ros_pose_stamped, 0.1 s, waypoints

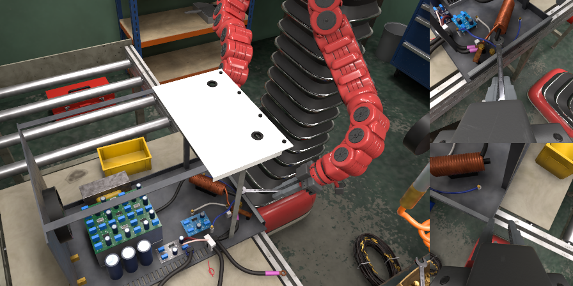R 435 160 93, 35 9 -93, 36 -93 4, 26. L 358 437 84, 50 -39 -77, -57 -82 4, 9. Camera 856 864 916, -37 -59 -72, -87 48 6
right_pose: {position: {x: 0.4354, y: 0.1603, z: 0.0932}, orientation: {x: -0.966, y: -0.185, z: -0.182, w: 0.013}}
right_gripper: {position: 0.0257}
left_pose: {position: {x: 0.3576, y: 0.4368, z: 0.0837}, orientation: {x: 0.900, y: -0.274, z: 0.317, w: 0.120}}
left_gripper: {position: 0.0092}

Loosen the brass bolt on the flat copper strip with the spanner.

right_pose: {position: {x: 0.4450, y: 0.1779, z: 0.0782}, orientation: {x: -0.977, y: -0.030, z: -0.211, w: 0.003}}
left_pose: {position: {x: 0.3580, y: 0.4368, z: 0.0840}, orientation: {x: 0.899, y: -0.277, z: 0.317, w: 0.124}}
left_gripper: {position: 0.0000}
